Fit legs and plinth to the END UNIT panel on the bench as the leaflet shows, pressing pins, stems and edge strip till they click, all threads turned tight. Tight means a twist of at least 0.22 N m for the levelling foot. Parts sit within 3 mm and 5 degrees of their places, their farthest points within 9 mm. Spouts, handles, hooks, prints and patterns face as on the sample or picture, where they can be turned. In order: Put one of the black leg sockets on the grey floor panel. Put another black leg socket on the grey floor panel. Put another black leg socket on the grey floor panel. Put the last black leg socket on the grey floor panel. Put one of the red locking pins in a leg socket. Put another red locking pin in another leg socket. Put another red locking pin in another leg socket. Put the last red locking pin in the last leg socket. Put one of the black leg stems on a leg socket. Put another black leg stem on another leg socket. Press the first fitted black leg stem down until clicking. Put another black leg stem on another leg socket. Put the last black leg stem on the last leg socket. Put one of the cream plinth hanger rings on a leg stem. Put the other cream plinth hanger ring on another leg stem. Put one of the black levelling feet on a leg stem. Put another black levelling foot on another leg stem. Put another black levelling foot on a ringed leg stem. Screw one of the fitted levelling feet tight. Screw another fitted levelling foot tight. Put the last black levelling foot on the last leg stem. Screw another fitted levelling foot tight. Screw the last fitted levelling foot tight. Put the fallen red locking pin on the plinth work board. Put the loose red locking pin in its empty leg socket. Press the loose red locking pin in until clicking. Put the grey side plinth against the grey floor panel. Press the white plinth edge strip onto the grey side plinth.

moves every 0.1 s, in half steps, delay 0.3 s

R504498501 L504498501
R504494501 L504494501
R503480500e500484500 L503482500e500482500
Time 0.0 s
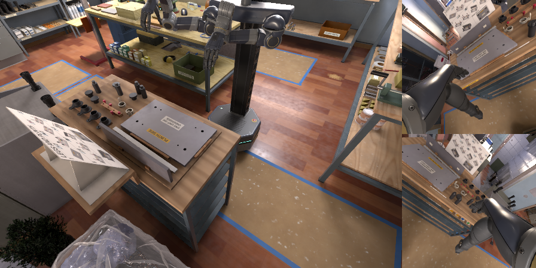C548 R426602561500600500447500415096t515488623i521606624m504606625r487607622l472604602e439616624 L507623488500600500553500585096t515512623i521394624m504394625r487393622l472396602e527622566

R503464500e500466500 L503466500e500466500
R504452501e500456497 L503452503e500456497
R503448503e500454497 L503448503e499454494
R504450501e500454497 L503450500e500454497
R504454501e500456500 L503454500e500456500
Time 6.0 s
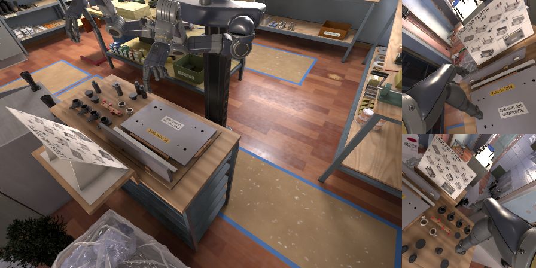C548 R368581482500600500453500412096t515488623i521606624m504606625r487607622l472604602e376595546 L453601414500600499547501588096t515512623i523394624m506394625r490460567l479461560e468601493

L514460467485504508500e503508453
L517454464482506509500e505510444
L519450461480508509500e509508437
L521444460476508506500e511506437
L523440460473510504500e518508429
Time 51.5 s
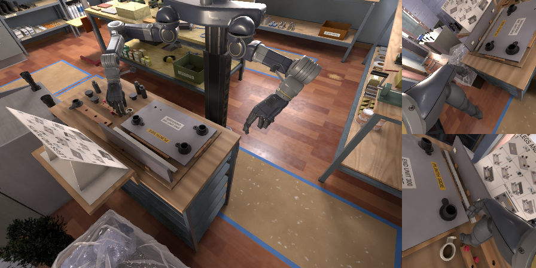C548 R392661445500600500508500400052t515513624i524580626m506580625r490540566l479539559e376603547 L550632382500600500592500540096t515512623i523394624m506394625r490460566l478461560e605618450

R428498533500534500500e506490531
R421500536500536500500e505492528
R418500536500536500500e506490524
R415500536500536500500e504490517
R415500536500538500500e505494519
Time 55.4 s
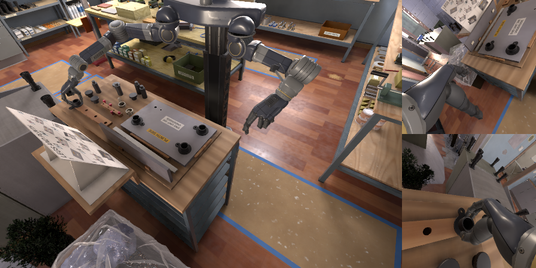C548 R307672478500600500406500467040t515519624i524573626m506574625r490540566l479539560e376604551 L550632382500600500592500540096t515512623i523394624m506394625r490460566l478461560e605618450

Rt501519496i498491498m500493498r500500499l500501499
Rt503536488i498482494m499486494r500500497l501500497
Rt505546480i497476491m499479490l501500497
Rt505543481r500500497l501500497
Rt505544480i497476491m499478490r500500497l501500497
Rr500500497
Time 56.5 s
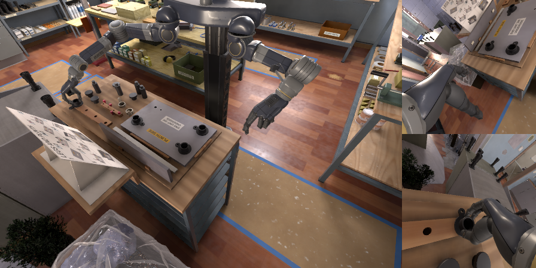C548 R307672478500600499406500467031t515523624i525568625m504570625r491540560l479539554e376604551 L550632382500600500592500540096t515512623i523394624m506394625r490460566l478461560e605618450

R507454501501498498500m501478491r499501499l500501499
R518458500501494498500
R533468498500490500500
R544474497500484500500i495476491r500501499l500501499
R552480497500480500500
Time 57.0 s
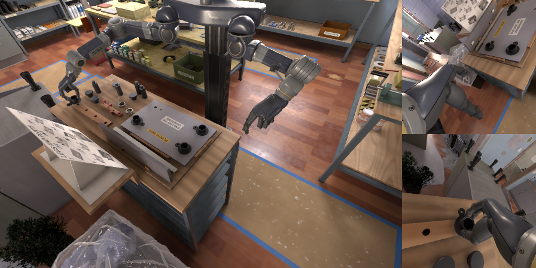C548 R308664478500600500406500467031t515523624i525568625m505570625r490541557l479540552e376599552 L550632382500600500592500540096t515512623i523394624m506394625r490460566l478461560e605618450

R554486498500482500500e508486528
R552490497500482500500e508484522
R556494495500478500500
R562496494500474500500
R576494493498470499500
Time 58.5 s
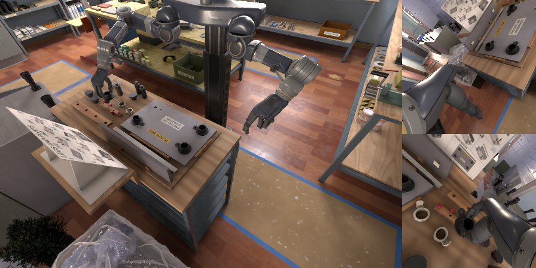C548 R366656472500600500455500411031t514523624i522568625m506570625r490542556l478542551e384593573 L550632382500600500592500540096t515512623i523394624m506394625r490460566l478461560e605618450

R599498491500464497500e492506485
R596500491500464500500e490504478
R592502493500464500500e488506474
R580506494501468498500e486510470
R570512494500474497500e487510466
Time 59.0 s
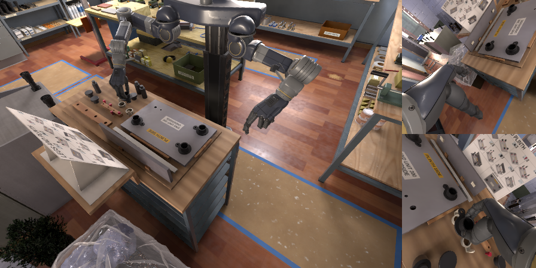C548 R393656469500600500489500401031t514523624i522568625m506570625r490542556l478542551e383594572 L550632382500600500592500540096t515512623i523394624m506394625r490460566l478461560e605618450

R570520494498474499500
R573528496500474500500
R562528497500478500500
R545522499500484500500
R527514499498490499500
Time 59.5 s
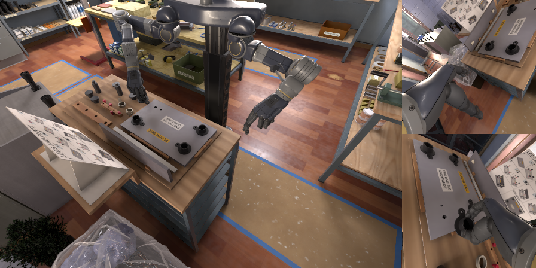C548 R415659467500600500518500402031t514523624i522568625m506570625r490542556l478542551e380596564 L550632382500600500592500540096t515512623i523394624m506394625r490460566l478461560e605618450

R516508500498494499500
R509504502500496500500
R506502502
hold
hold
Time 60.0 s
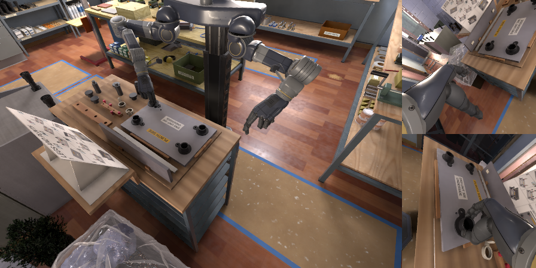C548 R426664466500600500532500405031t514523624i522568625m506570625r490542556l478542551e377600557 L550632382500600500592500540096t515512623i523394624m506394625r490460566l478461560e605618450

hold
hold
hold
R499500502
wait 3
R500506503500502500500e498498499
R502512504498504499500t506544480i499476491m499477489r500501499e500502500
R505516504498504499500
R503518503500504500500
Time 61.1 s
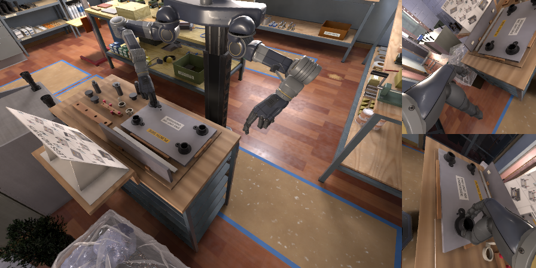C548 R427665466500600500533500405031t514523624i522568625m506570625r490542556l478542551e377601556 L550632382500600500592500540096t515512623i523394624m506394625r490460566l478461560e605618450

R503520503
R500520503i495478492m499477490
R500516503
R500514503
R500510503
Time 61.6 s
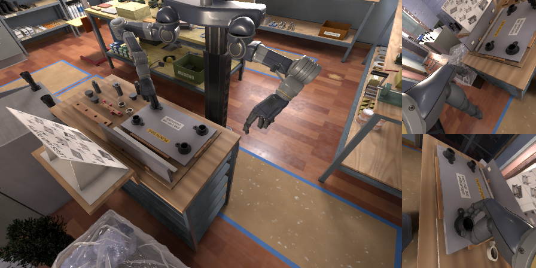C548 R428669466500600500530500404031t514523624i526567625m507570625r490543555l478542551e377603556 L550632382500600500592500540096t515512623i523394624m506394625r490460566l478461560e605618450

hold
hold
R500502503t504524493i498488497m499488496
R500498503t500501500i500500501m500499500
R500498503t500499500i500501500m500501500
Rt500498500i500502500m500502500
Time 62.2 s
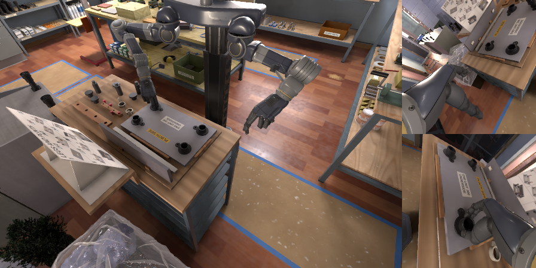C548 R428671466500600500530500404031t514523624i525567625m507570625r490543555l478542551e377605556 L550632382500600500592500540096t515512623i523394624m506394625r490460566l478461560e605618450

Rt500497499i500503499m500503499
R500496503t500493500i500508500m500508500r500499502l500499501
R500486503t501493500i499510500m500510500r500498506l500498505
R497474503t501506501i499495500m499496501r500498510l501497509
R487466503500504500500t501514500i499492500m499488500
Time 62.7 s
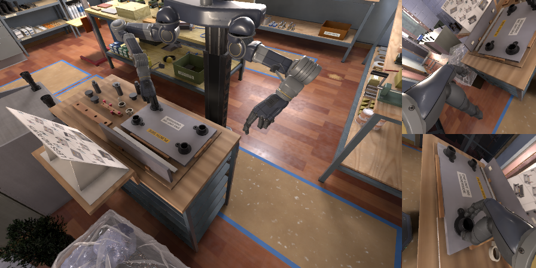C548 R428671466500600500530500404038t514519624i525570626m507573625r490543555l478542551e377605556 L550632382500600500592500540096t515512623i523394624m506394625r490460566l478461560e605618450

R476466504500508500500i499492500e504474517
R461476506498510499500t500506500i500494500e509478526
R450486507497514500500t500502499i500497499
R447492508497516500500t501515496i499491498m500493498r500500498l500501498
R447494508500516500500t500505499i499497499m500498499r500499500l500501500
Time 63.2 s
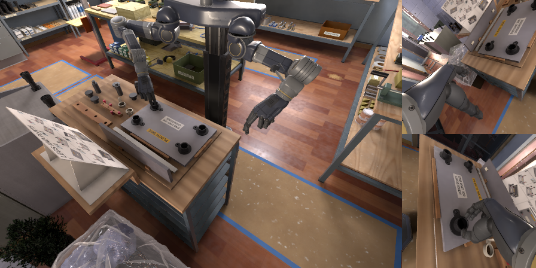C548 R425664466500600500527500404028t515526624i524569626m506568625r490540566l479538559e378600558 L550632382500600500592500540096t515512623i523394624m506394625r490460566l478461560e605618450

R433496509499520502500t501513496i499493498m500494498r500500498l500501498
R416496510497528500500t499492502i501504501m500502501r500500501l500500501e515496541
R403496513497532500500t499492502e516496537
R395498514497534500500e514498533
R393498512496534502500e512502523
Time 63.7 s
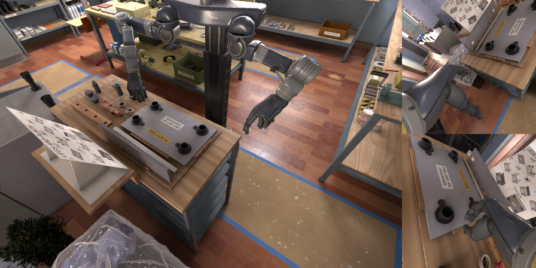C548 R409662468500600499511499401011t516536622i523561624m506563624r490540565l479539559e381598568 L550632382500600500592500540096t515512623i523394624m506394625r490460566l478461560e605618450

R399498512496534502500e509502518
R419498510497530500500
R437500510499524502500
R440508510499518502500
R435514509499516502500e498512499
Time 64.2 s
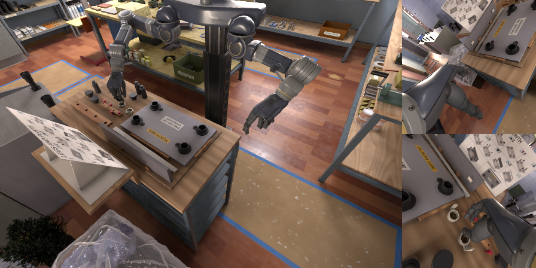C548 R381661471499600495480495402022t515529624i524565625m506565625r490540566l479539559e385598576 L550632382500600500592500540096t515512623i523394624m506394625r490460566l478461560e605618450

R442518507499516502500e497508497
R454518506499514502500e497510495
R468514504499510502500e497508495
R483510504499506502500
R493504502
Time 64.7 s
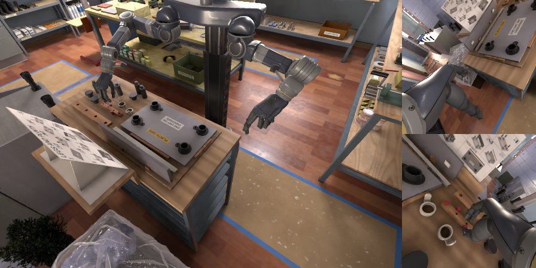C548 R364664473498600494462494408022t515529624i524565625m506565625r490540566l479539559e385601577 L550632382500600500592500540096t515512623i523394624m506394625r490460566l478461560e605618450

R496502502500502500500
R499500502
hold
hold
hold
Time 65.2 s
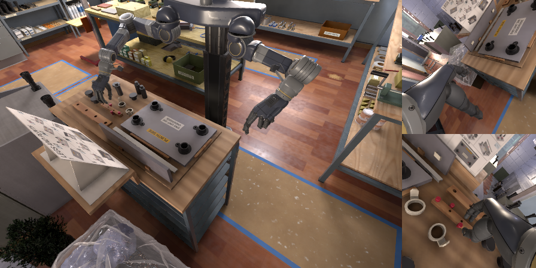C548 R359667473497600494457493410022t515529624i524565625m506565625r490540566l479539559e384602576 L550632382500600500592500540096t515512623i523394624m506394625r490460566l478461560e605618450

hold
hold
R502498501
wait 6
R504506501
R507514501
R508520499
R508524499
R506522499
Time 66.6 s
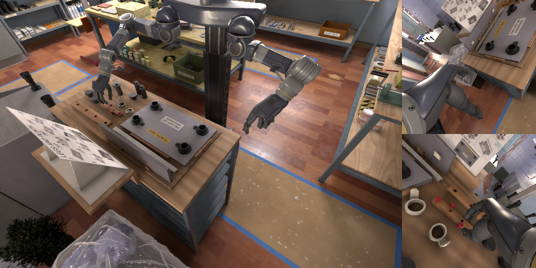C548 R359668473497600494456493410022t515529624i524565625m506565625r490540566l479539559e384603576 L550632382500600500592500540096t515512623i523394624m506394625r490460566l478461560e605618450

R502516501t500504500i500496500m500497500
R500508503t500505500m500496500
R500504503i500495500
Rt500504500i500495500m500496500
Rt500503500i500495500m500496500
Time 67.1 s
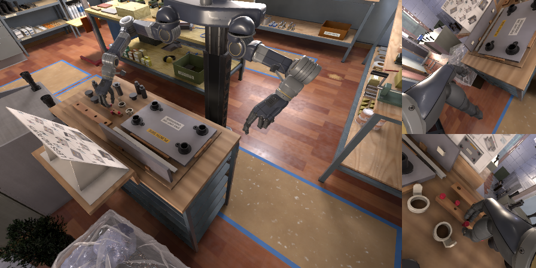C548 R360673472497600494457493410018t515530624i524564625m506563625r490540566l479539559e384606575 L550632382500600500592500540096t515512623i523394624m506394625r490460566l478461560e605618450

Rt500503501i500494500m500496501
Rt500499500i499494500m500501500
Ri499493500
Rt500505499i499497499m500498499
Rt501513497i499495497m500494498r500500499l500500499
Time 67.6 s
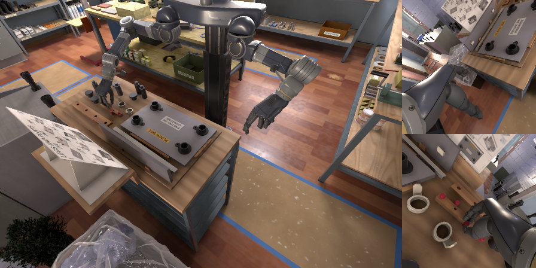C548 R360673472497600494457493410009t515534625i524558626m506559626r490540566l479539559e384607575 L550632382500600500592500540096t515512623i523394624m506394625r490460566l478461560e605618450

Rt502519494i498492496m500491497r500500497l501500497
Rt502519493i498490496m500491496
Rr500500497l501501497
Rt502516494r500500497
Rl500500498
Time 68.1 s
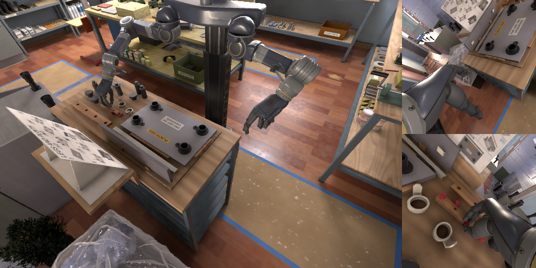C548 R360673472497600494457493410006t515537624i524557626m506558625r490540564l479539558e384607575 L550632382500600500592500540096t515512623i523394624m506394625r490460566l478461560e605618450

Rt501512496i498492497m499493497l500500498
Rt500504499i499497499m500498499r500500501l500500501
Rt500499500i500501500m500501500
Rt500498500i500503500m500502500
Rt500498500i500504500m500503500
Rt500497500i500505500m500504500
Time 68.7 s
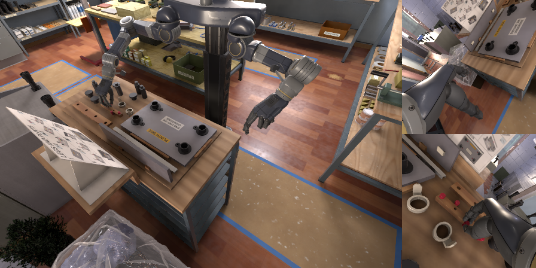C548 R360673472497600494457493410006t515536624i525557626m507558625r490540561l479540555e384607575 L550632382500600500592500540096t515512623i523394624m506394625r490460566l478461560e605618450

Rt500494500i500510500m500507500r500500502l500500501
Ri500510500l500500502
Ri499508500r500500502
Ri499505500r500500502l500500502
Ri499502501
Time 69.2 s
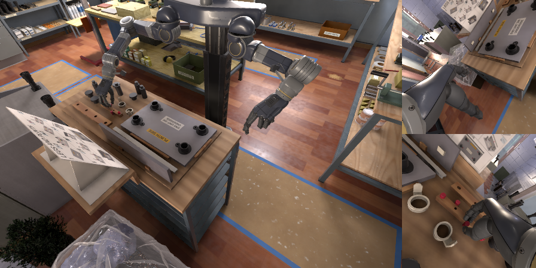C548 R360673473497600494457493410016t515531625i524561625m507564625r490540562l479540556e384607575 L550632382500600500592500540096t515512623i523394624m506394625r490460566l478461560e605618450

Rr500500502l500499501
Ri500499500
Ri500499500m500499500l500499501
Ri501498500m500498500
Ri501497500
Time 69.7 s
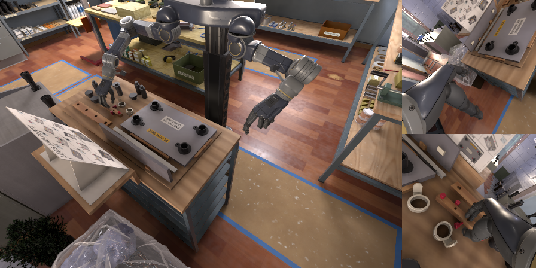C548 R360673473497600494457493410025t514528624i523569626m507567625r490540565l479540559e384607575 L550632382500600500592500540096t515512623i523394624m506394625r490460566l478461560e605618450

R500498503
R502490501i500497500
R500480503e498480499
R497474503
R496474505
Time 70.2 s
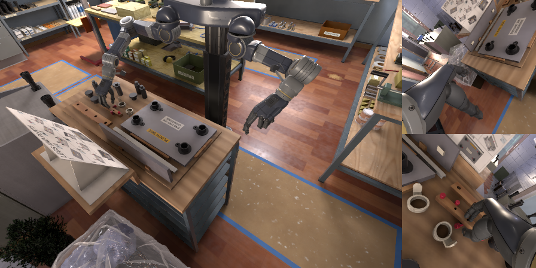C548 R360673473497600494456493410023t514528624i524567626m507565625r490540566l478539560e384607575 L550632382500600500592500540096t515512623i523394624m506394625r490460566l478461560e605618450

R496480505
R496488505
R496494502
R497496503
hold
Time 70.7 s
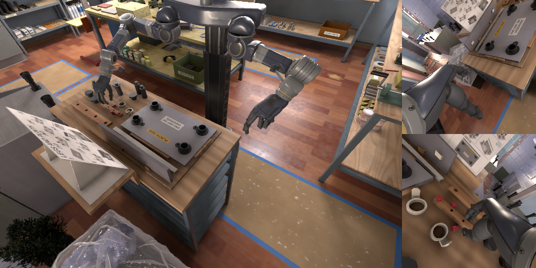C548 R359668473497600494457493410022t514528625i524565626m507565625r490540566l478539560e384603576 L550632382500600500592500540096t515512623i523394624m506394625r490460566l478461560e605618450

hold
hold
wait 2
R492500506
R480500515
R464500527
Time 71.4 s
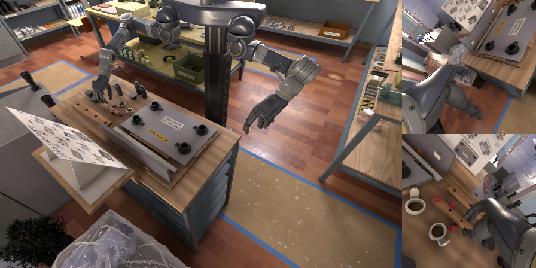C548 R359667473497600494457493410022t514528625i524565626m507565625r490540566l478539560e385602576 L550632382500600500592500540096t515512623i523394624m506394625r490460566l478461560e605618450

R455500535e508506515
R459500533e508504515
R468500526
R479500516
R489498509
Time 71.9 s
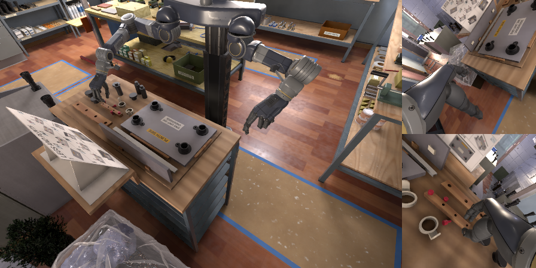C548 R352667478497600494456493410022t514528625i524565626m507565625r490540566l478539560e386604579 L550632382500600500592500540096t515512623i523394624m506394625r490460566l478461560e605618450

R495498506
R496500505
hold
hold
R502498501
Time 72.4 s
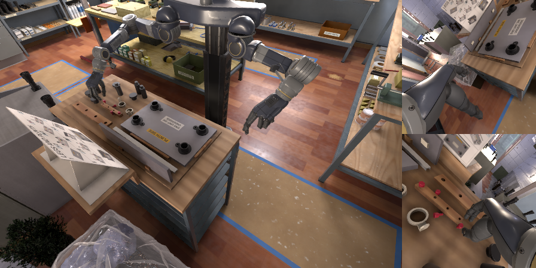C548 R346667482497600494457493410022t514528625i524565626m507565625r490540566l478539560e387605581 L550632382500600500592500540096t515512623i523394624m506394625r490460566l478461560e605618450

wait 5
R504506501
R507512501
R509518502
R509522502
R507520501
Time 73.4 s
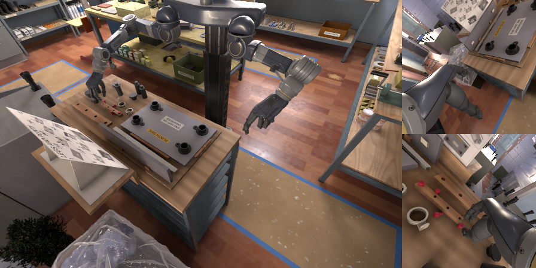C548 R346668482497600494456493410022t514528625i524565626m507565625r490540566l478539560e387606581 L550632382500600500592500540096t515512623i523394624m506394625r490460566l478461560e605618450

R503516500t501504500i500495500m500496500
R502508501t501505500i500494500
R500504503t500505500i500494500m500495500
Rt500505500i500493499m500495500
R502504504500500500500t500505500i500492499m500495500
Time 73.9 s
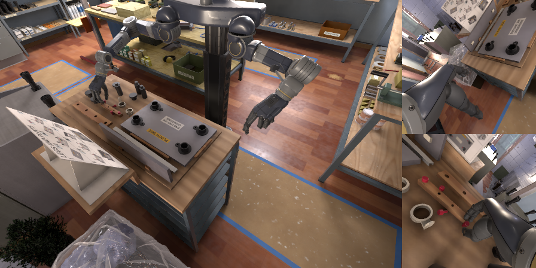C548 R348673482497600494456493410018t515530625i524563626m507563625r490540566l478539560e387608581 L550632382500600500592500540096t515512623i523394624m506394625r490460566l478461560e605618450

Rt500503500i499493499m500495500
Rt500500499m500501500
Rt501508497m499497498r500500499l501500499
Rt501516495i498494497m499494497r500500497l501500497
Rt502520493i498492496m499491496
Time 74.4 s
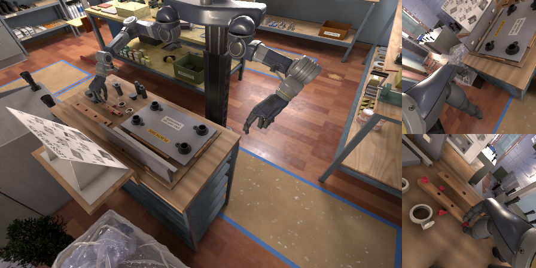C548 R348673482497600493456492410008t515534625i524556626m507558626r490540566l478539560e388609581 L550632382500600500592500540096t515512623i523394624m506394625r490460566l478461560e605618450

Rt502518494i498491496r500500497l501500497
Rr500500497l501500497
hold
Rt501516494r499500497l500500498
Rr499500497l500500498
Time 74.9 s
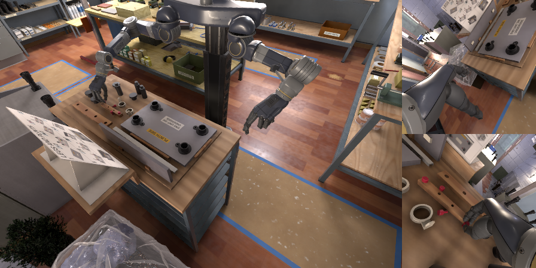C548 R348673482497600493456492410006t515536624i524556625m506558625r491540563l479539556e388609581 L550632382500600500592500540096t515512623i523394624m506394625r490460566l478461560e605618450

R500500503e498494499
R500490503r500501498l500501498e497484497
R502476501
R506462499
R514456493r500501499l500501499
R535462477
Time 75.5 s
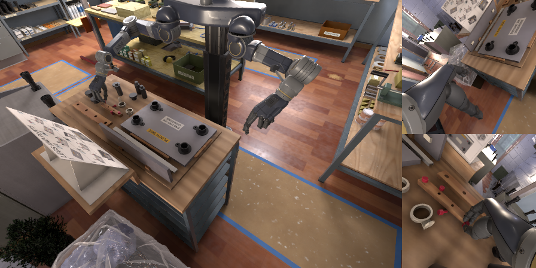C548 R348673482497600494456493410005t515536624i524556625m506558625r490540558l479539553e387607581 L550632382500600500592500540096t515512623i523394624m506394625r490460566l478461560e605618450

R557472459e486468476
R573478447r500501499l500501499e481468466
R583480441e479474459
R587480440e477480447
R587480440r499501499e475490440
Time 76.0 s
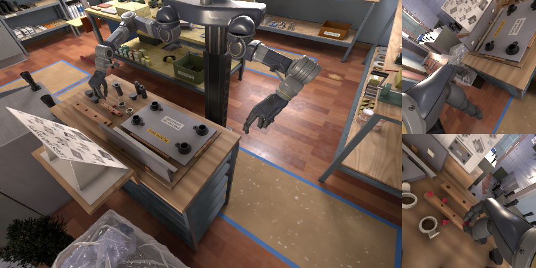C548 R355663477497600494457493410005t515536624i524556625m506558625r490541557l478541551e386600579 L550632382500600500592500540096t515512623i523394624m506394625r490460566l478461560e605618450

R585482438e474496429
R585486438e475500424
R587488440e479500412
R587490440e483502405
R588494438e487506400
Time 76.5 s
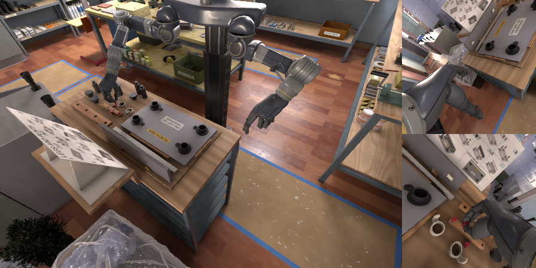C548 R378658460496600494457493410005t515536624i524556625m506558625r490542556l478542550e380596564 L550632382500600500592500540096t515512623i523394624m506394625r490460566l478461560e605618450

R585496438e496508392
R585496438t500516494e506506387
R587498440e514502389
R587502440e523506389
R584504440e533506392
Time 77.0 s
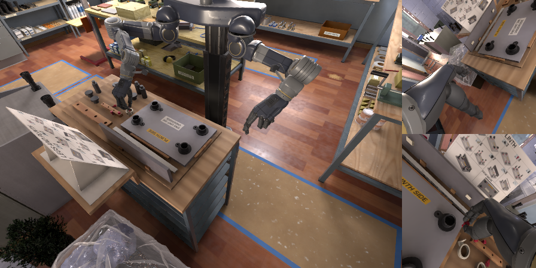C548 R402656442497600494457493410005t515536624i524556625m506558625r490543556l478542550e376597538 L550632382500600500592500540096t515512623i523394624m506394625r490460566l478461560e605618450

R584508440e540512396
R586514441e552516397
R585512438e558512403
R584514440e566514409
R586514441e569516417
